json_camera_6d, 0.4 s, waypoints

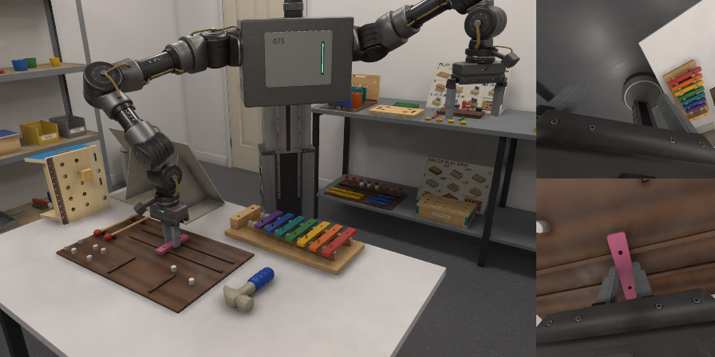R -279 183 1252, 2 93 36, -82 -18 54, 23. L 504 -164 1061, 3 93 36, -99 7 -12, 110. Base. Camera 643, -3 -93 -36
{"right": {"position": [-0.279, 0.183, 1.252], "rotation": [-0.565, 0.307, -0.766, -0.824, -0.184, 0.535], "gripper": 0.023}, "left": {"position": [0.504, -0.164, 1.061], "rotation": [0.137, 0.354, -0.925, -0.990, 0.073, -0.118], "gripper": 0.110}, "base": [0.000, 0.000, 0.000]}

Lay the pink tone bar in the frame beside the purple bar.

{"right": {"position": [-0.261, 0.124, 1.233], "rotation": [-0.565, 0.307, -0.766, -0.824, -0.183, 0.535], "gripper": 0.000}, "left": {"position": [0.504, -0.164, 1.061], "rotation": [0.137, 0.354, -0.925, -0.990, 0.073, -0.118], "gripper": 0.110}, "base": [0.000, 0.000, 0.000]}
